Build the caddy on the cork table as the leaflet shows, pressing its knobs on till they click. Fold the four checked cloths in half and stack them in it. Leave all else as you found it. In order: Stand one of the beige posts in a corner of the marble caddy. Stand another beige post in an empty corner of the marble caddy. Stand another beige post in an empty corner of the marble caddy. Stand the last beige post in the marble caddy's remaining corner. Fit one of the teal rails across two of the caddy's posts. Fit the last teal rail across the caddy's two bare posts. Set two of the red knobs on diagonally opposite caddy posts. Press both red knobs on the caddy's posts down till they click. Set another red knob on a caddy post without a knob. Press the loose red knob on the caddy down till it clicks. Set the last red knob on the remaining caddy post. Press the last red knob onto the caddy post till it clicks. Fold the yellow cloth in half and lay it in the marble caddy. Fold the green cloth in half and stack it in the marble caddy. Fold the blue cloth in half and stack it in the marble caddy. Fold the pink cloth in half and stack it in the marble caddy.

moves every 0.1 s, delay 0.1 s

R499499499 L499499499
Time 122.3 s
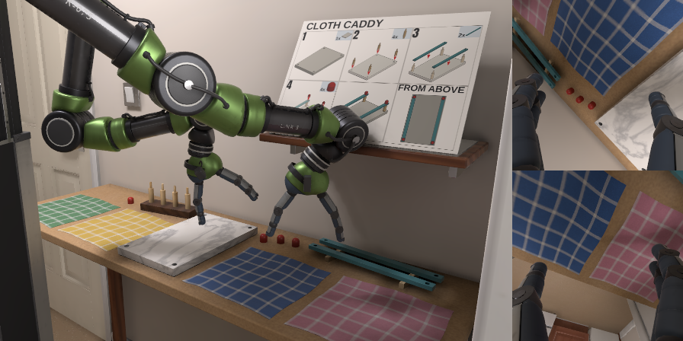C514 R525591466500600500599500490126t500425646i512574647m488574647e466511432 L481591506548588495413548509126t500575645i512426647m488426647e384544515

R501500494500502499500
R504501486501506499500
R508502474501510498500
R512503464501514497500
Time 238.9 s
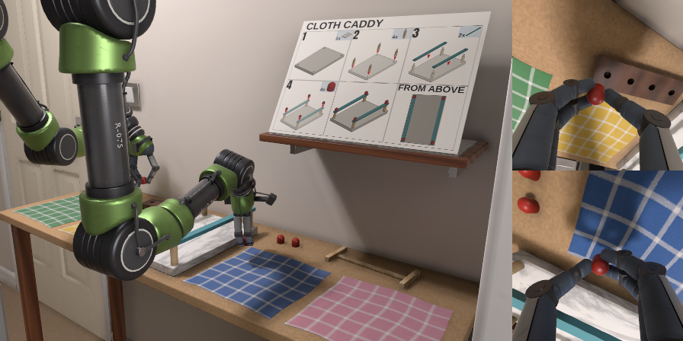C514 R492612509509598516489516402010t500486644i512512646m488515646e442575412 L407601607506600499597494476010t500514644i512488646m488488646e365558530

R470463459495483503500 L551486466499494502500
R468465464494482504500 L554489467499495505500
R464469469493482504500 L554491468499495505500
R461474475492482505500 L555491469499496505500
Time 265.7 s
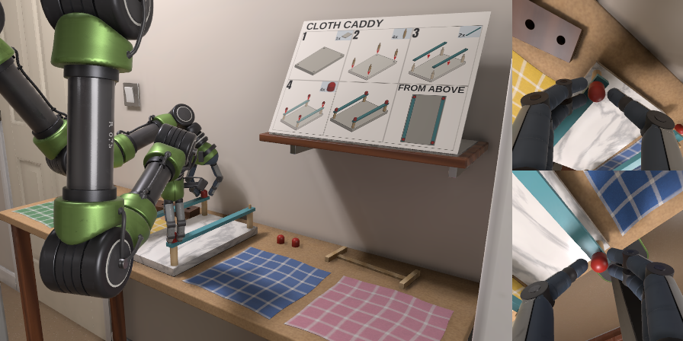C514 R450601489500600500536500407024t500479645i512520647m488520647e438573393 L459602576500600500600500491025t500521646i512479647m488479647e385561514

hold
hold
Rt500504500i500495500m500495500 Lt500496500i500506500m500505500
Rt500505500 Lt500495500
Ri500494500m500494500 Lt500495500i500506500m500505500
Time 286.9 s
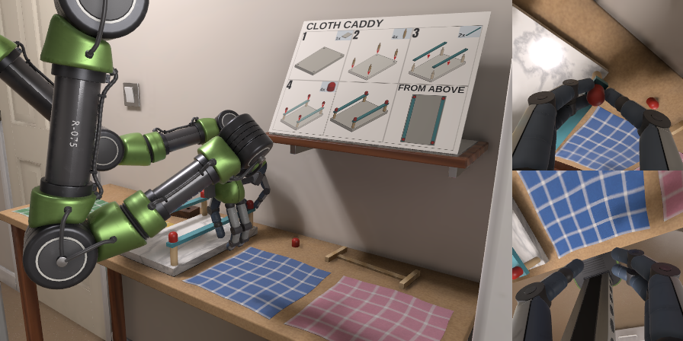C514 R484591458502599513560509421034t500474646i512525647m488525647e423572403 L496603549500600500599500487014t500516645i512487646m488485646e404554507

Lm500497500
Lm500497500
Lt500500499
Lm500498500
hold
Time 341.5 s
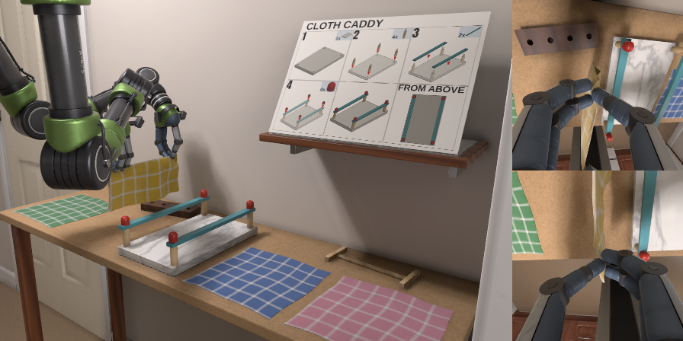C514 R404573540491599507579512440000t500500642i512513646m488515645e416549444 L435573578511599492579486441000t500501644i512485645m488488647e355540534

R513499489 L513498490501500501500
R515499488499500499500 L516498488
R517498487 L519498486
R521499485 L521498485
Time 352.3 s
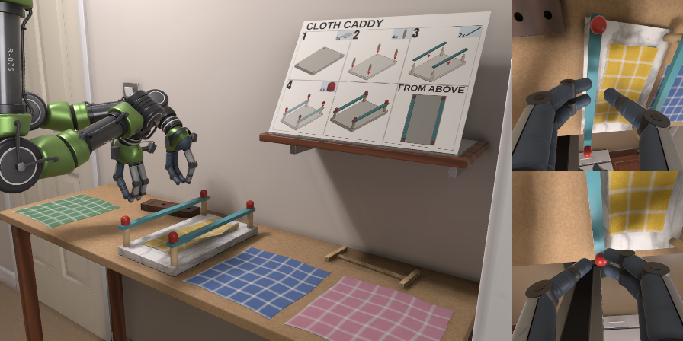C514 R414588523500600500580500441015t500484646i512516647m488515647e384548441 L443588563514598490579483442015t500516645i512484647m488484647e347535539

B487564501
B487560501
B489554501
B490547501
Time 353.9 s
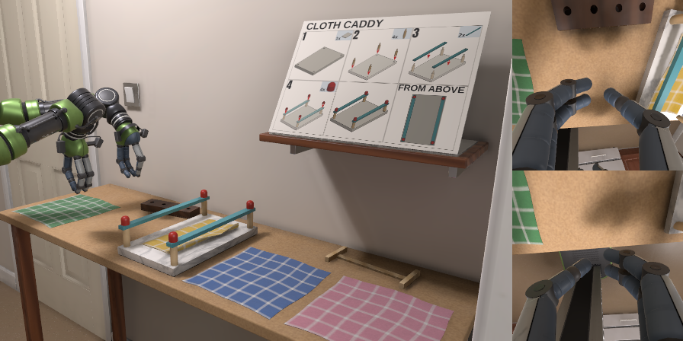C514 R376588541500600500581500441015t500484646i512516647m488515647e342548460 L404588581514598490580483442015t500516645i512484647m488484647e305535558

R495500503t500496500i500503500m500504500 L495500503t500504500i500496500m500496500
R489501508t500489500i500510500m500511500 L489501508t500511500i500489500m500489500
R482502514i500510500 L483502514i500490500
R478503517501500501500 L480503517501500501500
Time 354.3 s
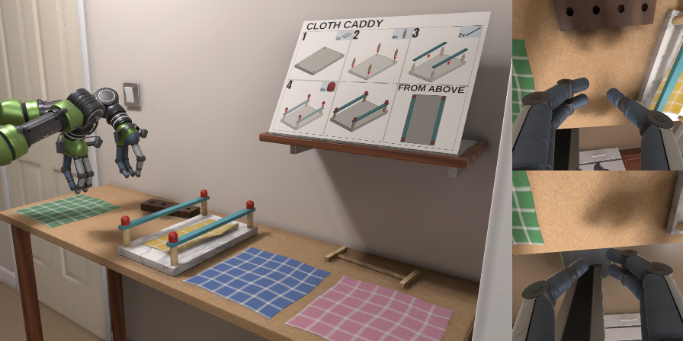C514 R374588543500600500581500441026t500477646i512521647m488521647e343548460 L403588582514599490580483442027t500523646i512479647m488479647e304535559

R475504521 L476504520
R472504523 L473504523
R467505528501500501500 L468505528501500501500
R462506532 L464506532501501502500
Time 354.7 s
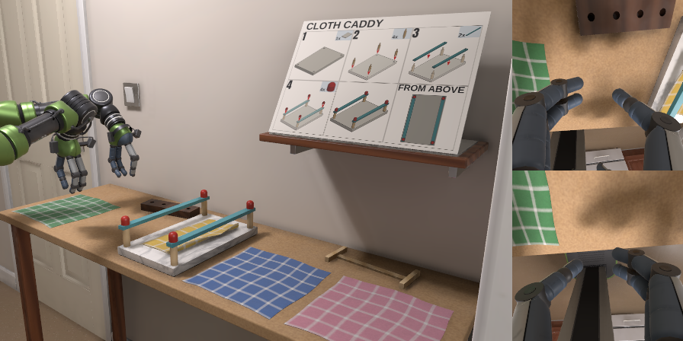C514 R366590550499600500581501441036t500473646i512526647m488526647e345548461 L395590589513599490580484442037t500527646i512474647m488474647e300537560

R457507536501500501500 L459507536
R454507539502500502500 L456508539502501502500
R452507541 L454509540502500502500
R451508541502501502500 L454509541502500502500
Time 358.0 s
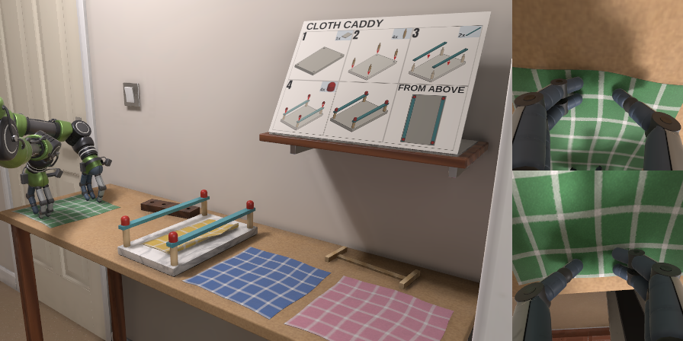C514 R324623587500600500580500440037t500473646i512526647m488526647e347546493 L355623626500600500580500440037t500527645i512474647m488474647e290536573

R500502499 L500502499
Rm500499500
Lm500501500
hold
Rm500499500
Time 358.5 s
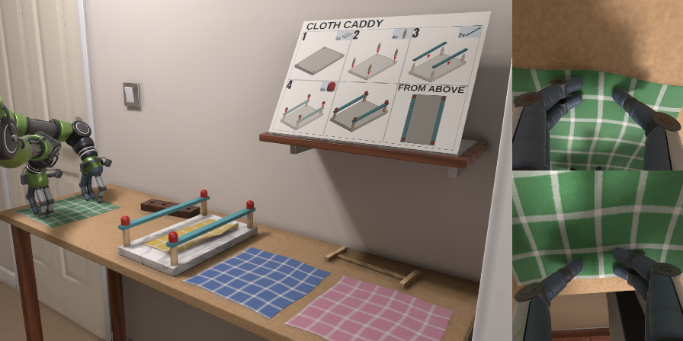C514 R324623587500600500580500440037t500473646i512526647m488527647e347546493 L355623626500600500580500440037t500527645i512474646m488474647e290536573

Rt500505500i500496500m500495500 Lt500496500i500504500m500505500
Ri500495500 Lt500495500i500505500
Rt500505500i500495500 Lt500495500m500505500
Rt500506500i500494500m500499500 Lt500495500i500505500m500506500
Rt500506500i500495500 Lt500495500i500505500
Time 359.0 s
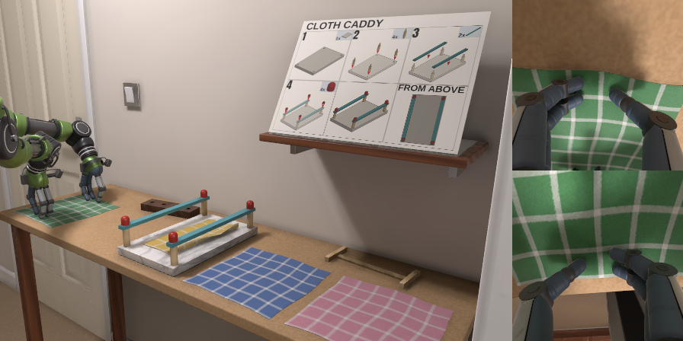C514 R324623587500600500580500440030t500477646i512522647m488526647e347546493 L355623626500600500580500440031t500523646i512475647m488475647e290536573

Rt500506500i500494500 Lt500495500i500505500m500501500
Rt500506500i500494500m500499500 Lt500495500i500506500
Rt500506500 Lt500495500i500501499m500501499
Rt500506500i500498499 Lt500495500
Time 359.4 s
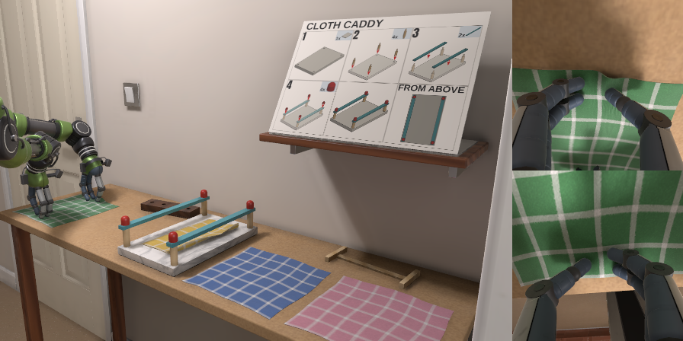C514 R324623587500600500580500440022t500484646i512520647m488526647e347546493 L355623626500600500580501441025t500517646i512475647m488475647e290536573

Rt500506500i500499499 Lt500495500
Rt500506500 Lt500494500i500501500
Rt500506500 Lt500494500i500501500
Rt500503499i500499500 Lt500493499i500501500
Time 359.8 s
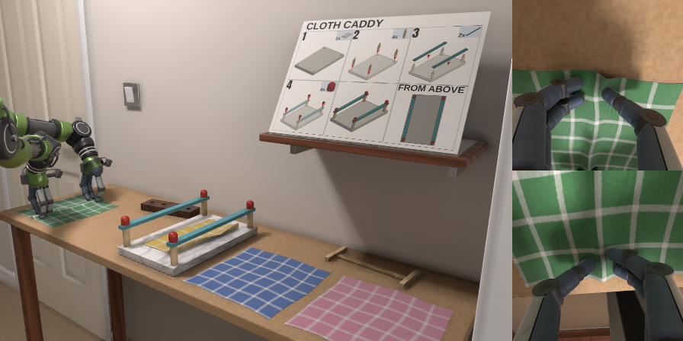C514 R324623587500600500580500440016t500490647i512519647m488527647e347546493 L355623626500600500580500440021t500513646i512474647m488476646e290536573

Rt500508496i500494498m500493498 Lt500493499
Rt500514493i500489497m500488497 Lt500492499
Rt500516491i500487495m500485496 Lt500493499
Rt500511494i500490497m500488497 Lt500493497i500505499m500504499
Rt500508496i500491497 Lt500488494i500510498m500510498
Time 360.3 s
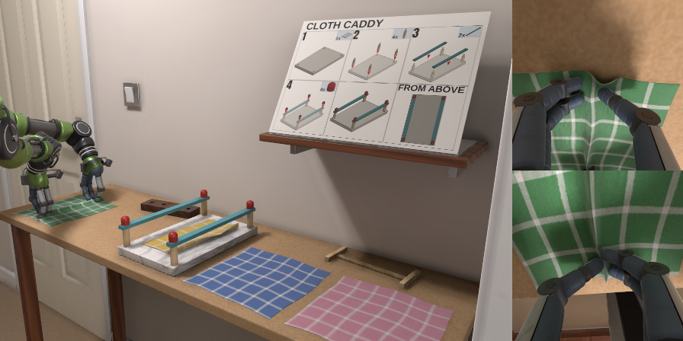C514 R325623587500600500580500440000t500500642i512513645m488518645e347546493 L356623625500600500580500440017t500508646i512474647m488476646e290536573

Lt500485491i500514496m500514496
Rt500508496m500495499 Li500513497m500511497
Ri500490497 Lt500492496i500510498m500508498
hold
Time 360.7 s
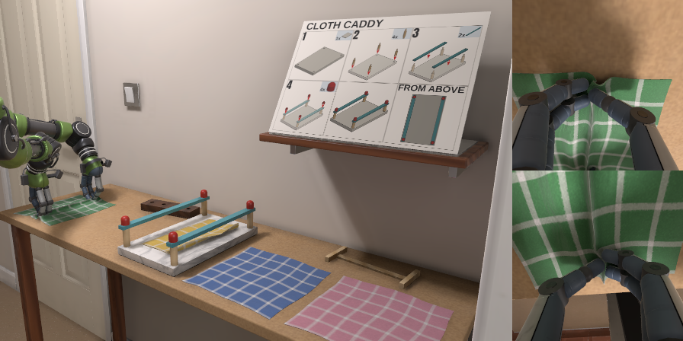C514 R324623587500600500580500440000t500500642i512513645m488515644e347546493 L355624626500600500580500440000t500497641i512481645m488484645e290536573

Rt500509496
Li500509498m500508498
Lt500492496
R499498499m500494498 L500498498
R500496499t500509495i500489496 L500496498m500508497
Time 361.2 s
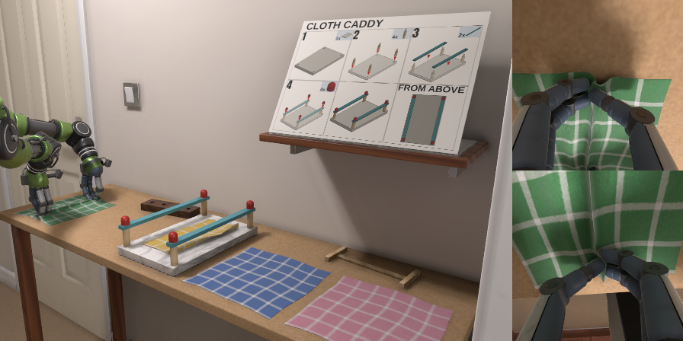C514 R324623587500600500580500440000t500501642i512513645m488515645e347546493 L355623626500600500580500440000t500497641i512482645m488484645e290536573

R500492499501500500500 L500492498i500509497m500509497
R500489499501500501500 L500489499499500499500
R499486499 L500486499499500498500
R499484499501500502500 L500483499t500492496
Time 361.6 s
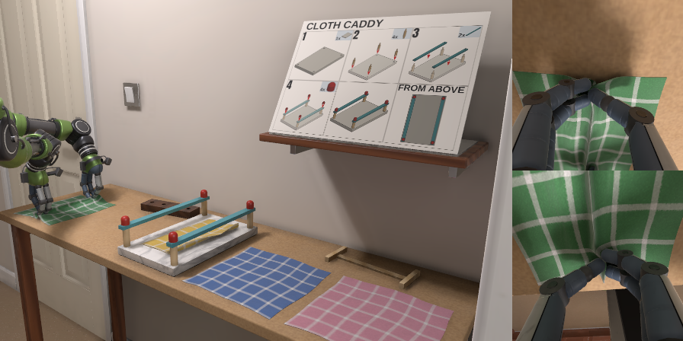C514 R324621587499600501580501440000t500501642i512513645m488515645e348546492 L355621626501600499580499440000t500497641i512484645m488484645e289537572

R499481499502500502500 L501480499499500498500
R500477498502500502500 L501477498498500498500
R501473497502500502500 L502473497498500497500t500492496
R503469496502500503500 L503469495498500497500
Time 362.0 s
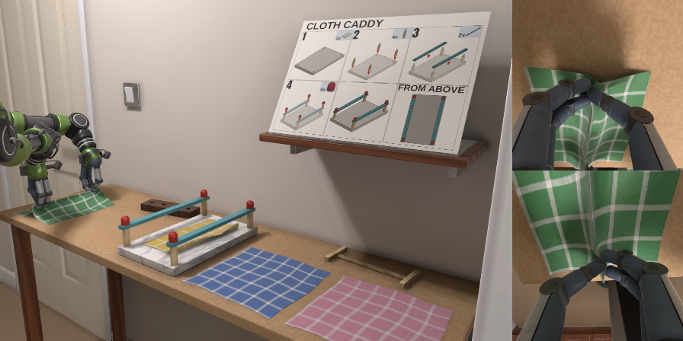C514 R324614587497600503580504440000t500501642i512513645m488515645e348547490 L355615625503600498580496440000t500497642i512484645m488484645e288538571

R504465494502500503500 L505464493497500497500
R505461493502500503500 L506460492497500496500i500508498m500510497
R506458491502500503500 L507458490497500496500
R507457490502500503500 L508457489497500496500i500508497
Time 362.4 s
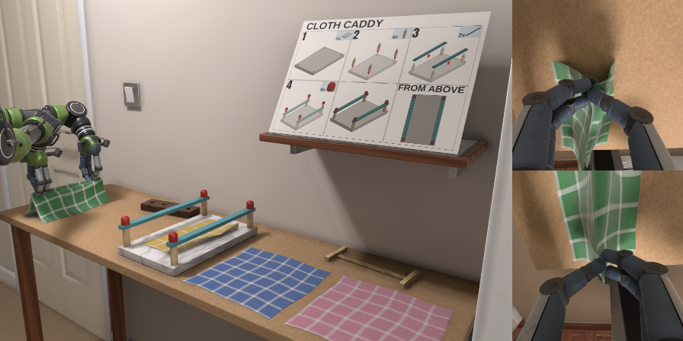C514 R325603585494600505580508440000t500501642i512513645m488515645e349547486 L357603623507600495580491441000t500497642i512484645m488484646e286539569

R509458488502500503500 L511458487497500497500t500491495i500509497
R511460486 L513459485
R514463483 L516462483
R516466482 L518465481499500499500
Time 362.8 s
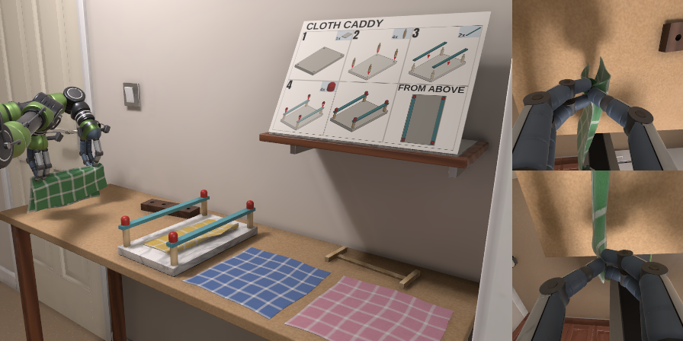C514 R328589582491599508579512440000t500501642i512513645m488515645e349548482 L361589619510599492580487441000t500497642i512484645m488484646e286540567

R516470482 L517470481
R515474483 L515473483
R512477486 L513477485
R510481488 L511480488
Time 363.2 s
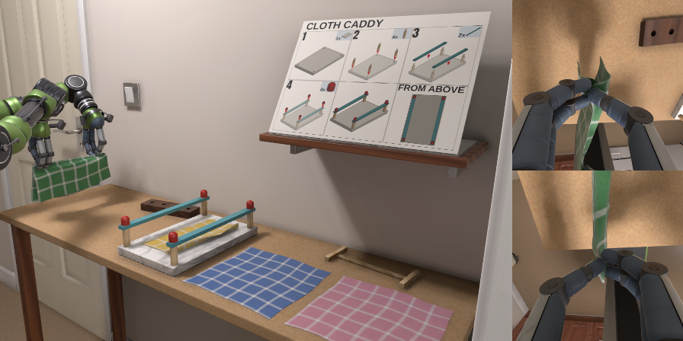C514 R334579576490599508579512441000t500501642i512513645m488515645e350548478 L366579614511599492580486441000t500497642i512484645m488484646e288540566

R508484490 L510484490
R507487491 L508487492
R505490493 L506490493
hold
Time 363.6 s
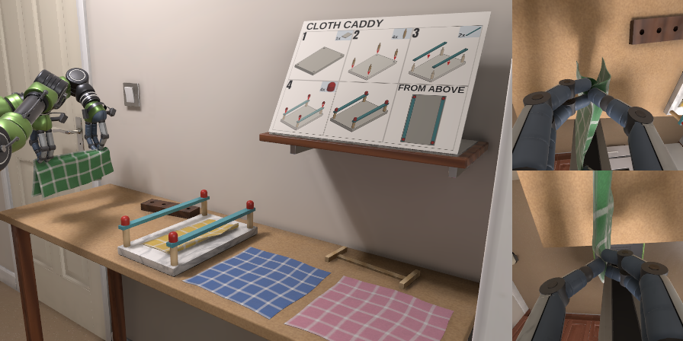C514 R337574573491599507579512440000t500501642i512513645m488515645e350548477 L369574610511599492580486441000t500497642i512484645m488484646e289539566

hold
hold
hold
hold
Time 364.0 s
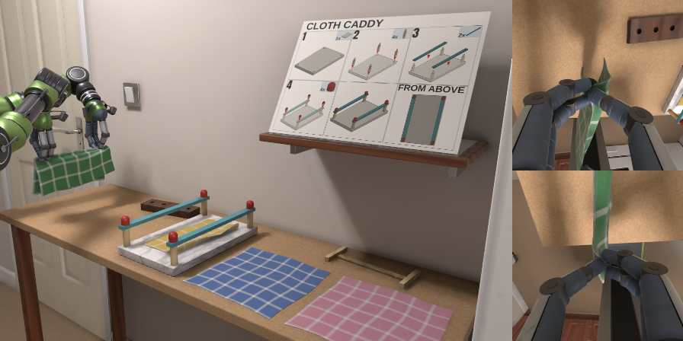C514 R337573573491599507579512440000t500501642i512513645m488515645e350548477 L370573610511599492580486441000t500497642i512484645m488484646e290539565

hold
hold
hold
hold
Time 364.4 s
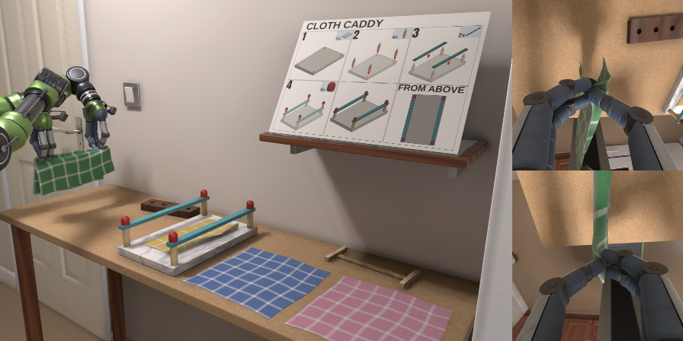C514 R337573573491599507580512440000t500501642i512513645m488515645e350548477 L370573610511599491580486441000t500497642i512484645m488484646e290539565

hold
hold
hold
hold
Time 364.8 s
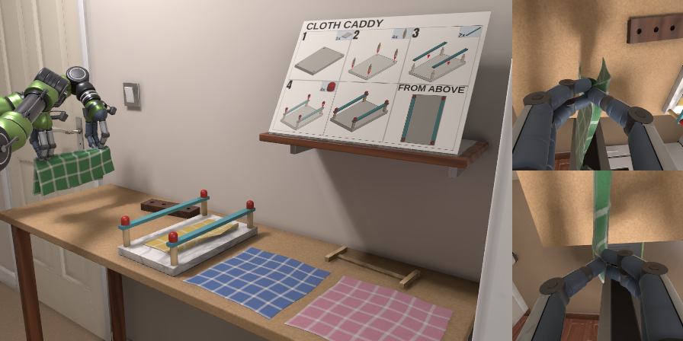C514 R337573573491599507580512440000t500501642i512513645m488515645e350548477 L370573610511599491580486441000t500497642i512484645m488484646e290539565

hold
hold
hold
hold
hold
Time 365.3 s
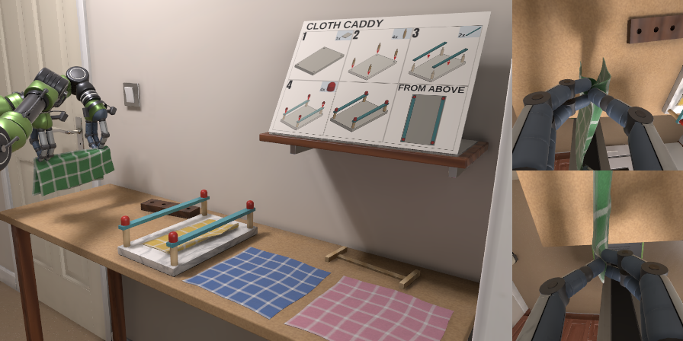C514 R337573573491599507580512440000t500501642i512513645m488515645e350548477 L370573610511599491580486441000t500497642i512484645m488484646e290539565

hold
hold
B500498500
B502491500
L500499499 B504479500
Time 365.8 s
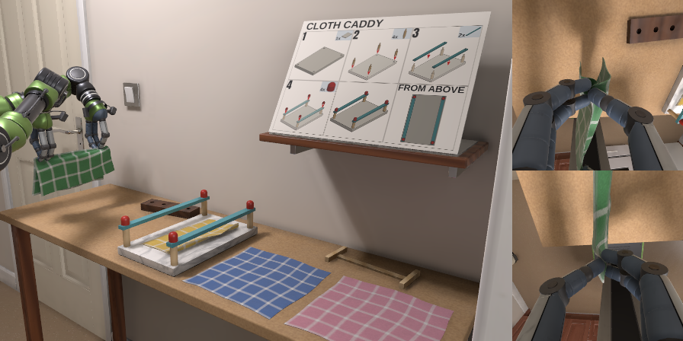C514 R337573573491599507580512440000t500501642i512513645m488515645e350548477 L370573610511599491580486441000t500497642i512484645m488484646e290539565

B507467500
B509456500
R505499496 B510447499
B511441499
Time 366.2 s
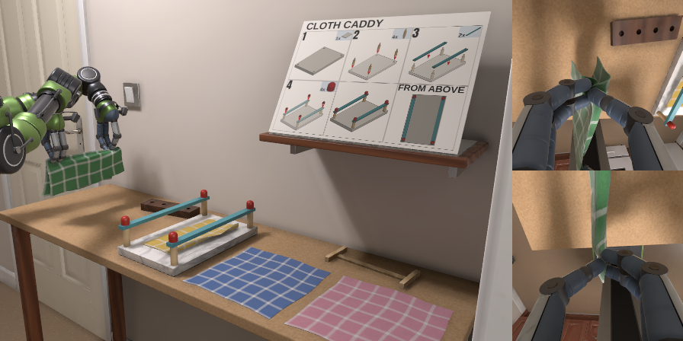C514 R352573566491599507580512440000t500501642i512513645m488515645e362548471 L384573603511599491580486441000t500497642i512484645m488484646e302539560

R500499498 B512438499
B512438499
B512440499
B511445500
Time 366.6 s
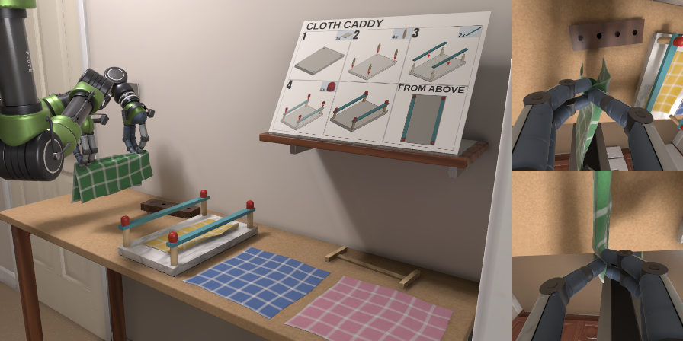C514 R377573554491599507579512440000t500501642i512513645m488515645e386548460 L410573591511599491579486441000t500497642i512484645m488484646e326539548

B510451500
B508461500
B505472499
B503484499
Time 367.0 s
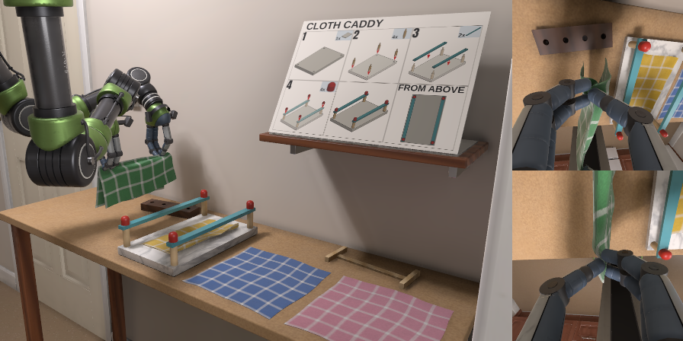C514 R396573545490599507579512440000t500501642i512513645m488515645e406548450 L428573582511599492579486441000t500497642i512484645m488484646e346539539

B501492500
B500491501
R498500500500500500500 B500480501
B501467500
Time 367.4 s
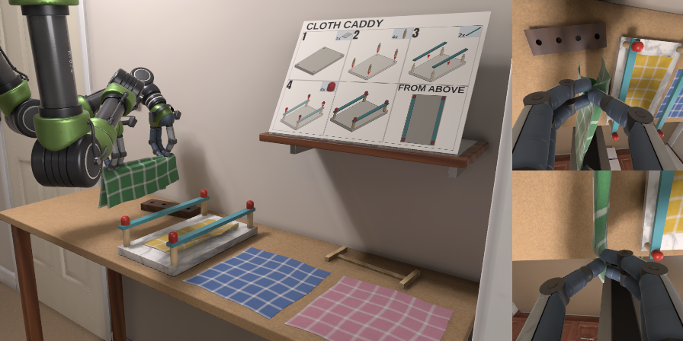C514 R398573544491599507579511440000t500501642i512513645m488515645e411548448 L430573581512599491579485441000t500497642i512484645m488484646e350539536

B501456500
B501448500
B501441501
B501438501
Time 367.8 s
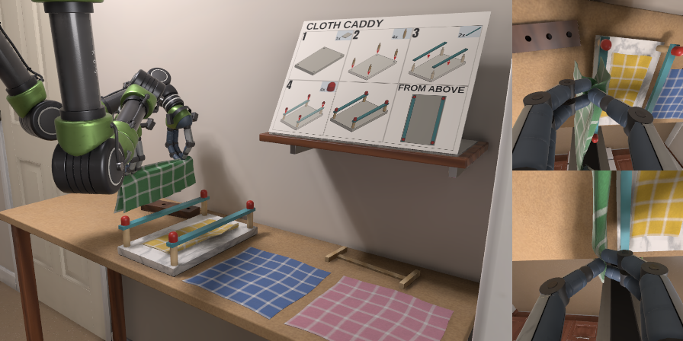C514 R415573531490599507579512440000t500501642i512513645m488515645e425549437 L448573568511599491579486441000t500497642i512484645m488484646e365539526

R496499501 B501437501
B501439501
B501442501
B500448501
